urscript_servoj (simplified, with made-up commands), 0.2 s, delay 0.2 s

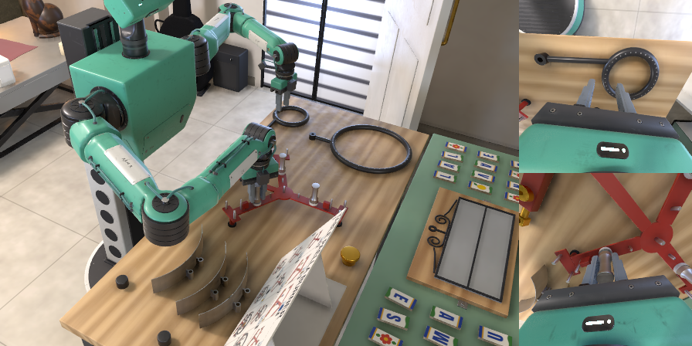R joints 83 24 -88 112 83 -93 -55, 479 -28 77, 1 -2 -100, 60 80 -1, 24. L joints 95 106 -98 136 -93 88 22, 315 473 90, 0 0 -100, 13 99 0, 40. Torso joints 558. Base. Camera 968 -973 1006, -36 70 -62, 88 48 3
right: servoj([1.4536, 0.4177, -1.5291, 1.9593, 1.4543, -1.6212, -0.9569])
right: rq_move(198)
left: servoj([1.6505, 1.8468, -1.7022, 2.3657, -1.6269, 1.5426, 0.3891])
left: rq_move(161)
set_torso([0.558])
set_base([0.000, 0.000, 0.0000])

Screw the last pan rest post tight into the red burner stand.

right: servoj([1.4276, 0.4053, -1.5025, 1.9593, 1.4387, -1.6478, -0.0530])
right: rq_move(221)
left: servoj([1.6497, 1.8471, -1.7044, 2.3639, -1.6282, 1.5401, 0.3869])
set_base([0.000, 0.000, 0.0003])
